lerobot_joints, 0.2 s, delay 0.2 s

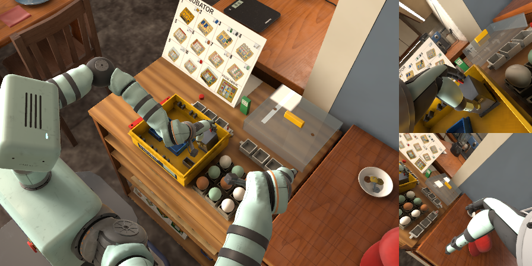R joints 54 129 -32 116 135 -70 40, 380 -413 1231, 0 0 -100, 100 0 0, 81, tips 13 -10 103, 18 89 104, 3 90 105. L joints 91 20 -96 88 56 -82 135, 535 -73 921, 23 -10 -97, -97 -1 -23, 55, tips 13 -6 105, 18 -73 105, 4 -73 105. Torso joints 279. Base. Camera 12 -513 1999, 40 37 -84, 68 -74 0
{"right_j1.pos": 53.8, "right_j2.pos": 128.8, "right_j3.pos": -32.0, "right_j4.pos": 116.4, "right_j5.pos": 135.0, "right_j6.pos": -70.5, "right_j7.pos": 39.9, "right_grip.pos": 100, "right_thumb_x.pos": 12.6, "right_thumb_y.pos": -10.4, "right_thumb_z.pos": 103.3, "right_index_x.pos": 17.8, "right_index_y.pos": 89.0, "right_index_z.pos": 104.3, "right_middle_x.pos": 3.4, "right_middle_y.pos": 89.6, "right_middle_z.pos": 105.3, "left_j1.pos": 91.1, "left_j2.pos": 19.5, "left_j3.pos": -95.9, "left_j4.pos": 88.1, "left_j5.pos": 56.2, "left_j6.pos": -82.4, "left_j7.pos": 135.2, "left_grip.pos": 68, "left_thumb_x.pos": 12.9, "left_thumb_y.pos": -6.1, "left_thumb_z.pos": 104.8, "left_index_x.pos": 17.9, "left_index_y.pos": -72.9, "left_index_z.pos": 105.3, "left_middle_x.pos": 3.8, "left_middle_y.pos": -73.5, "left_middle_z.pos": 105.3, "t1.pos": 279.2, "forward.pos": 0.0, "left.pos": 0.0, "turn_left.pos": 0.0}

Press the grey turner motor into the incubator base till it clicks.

{"right_j1.pos": 53.8, "right_j2.pos": 128.9, "right_j3.pos": -31.9, "right_j4.pos": 116.5, "right_j5.pos": 135.0, "right_j6.pos": -70.5, "right_j7.pos": 39.9, "right_grip.pos": 100, "right_thumb_x.pos": 12.6, "right_thumb_y.pos": -10.3, "right_thumb_z.pos": 103.3, "right_index_x.pos": 17.8, "right_index_y.pos": 89.0, "right_index_z.pos": 104.3, "right_middle_x.pos": 3.4, "right_middle_y.pos": 89.6, "right_middle_z.pos": 105.3, "left_j1.pos": 92.4, "left_j2.pos": 15.6, "left_j3.pos": -95.6, "left_j4.pos": 81.1, "left_j5.pos": 63.8, "left_j6.pos": -82.6, "left_j7.pos": 127.2, "left_grip.pos": 49, "left_thumb_x.pos": 14.6, "left_thumb_y.pos": -37.9, "left_thumb_z.pos": 98.8, "left_index_x.pos": 17.6, "left_index_y.pos": -52.6, "left_index_z.pos": 102.5, "left_middle_x.pos": 3.8, "left_middle_y.pos": -62.4, "left_middle_z.pos": 103.2, "t1.pos": 279.2, "forward.pos": 0.0, "left.pos": -0.1, "turn_left.pos": 0.0}
